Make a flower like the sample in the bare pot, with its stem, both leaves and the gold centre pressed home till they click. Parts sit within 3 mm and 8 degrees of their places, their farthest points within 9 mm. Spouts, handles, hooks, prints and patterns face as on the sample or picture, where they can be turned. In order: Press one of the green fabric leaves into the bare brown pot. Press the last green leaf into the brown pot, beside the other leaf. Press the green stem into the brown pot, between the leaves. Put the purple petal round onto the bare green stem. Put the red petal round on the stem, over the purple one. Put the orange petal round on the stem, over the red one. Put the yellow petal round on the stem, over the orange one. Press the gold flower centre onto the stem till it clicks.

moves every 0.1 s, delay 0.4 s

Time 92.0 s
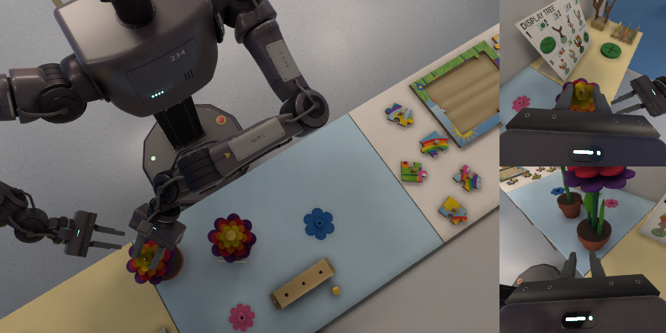C575 R411757267581557488485500401024e332651311 L436724252461561431413500549037e529699336

L509487515
L510487516
L517490512500499500504
L528492505501496499500
L540495498502494499500
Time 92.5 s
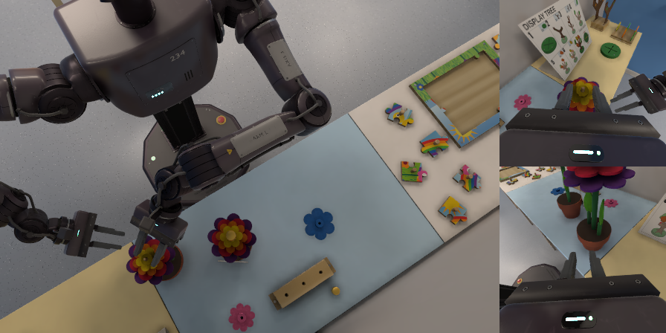C575 R411758267581557488485500401024e332651311 L438722255461561431413500549037e530698336

L549496493503492499500
L554498491503491499500
L556499490503490499500
L556501489504489498500
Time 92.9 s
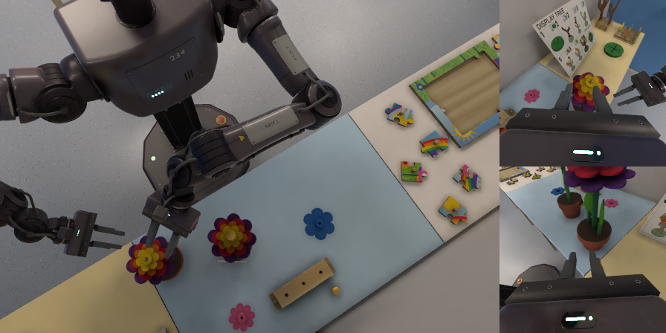C575 R411757267581557488485500401024e332651311 L448718258464562430411500546041e535697340

L556501489504488498500
L555502490503488499500
L556503490504487499500
L556505490504487499500
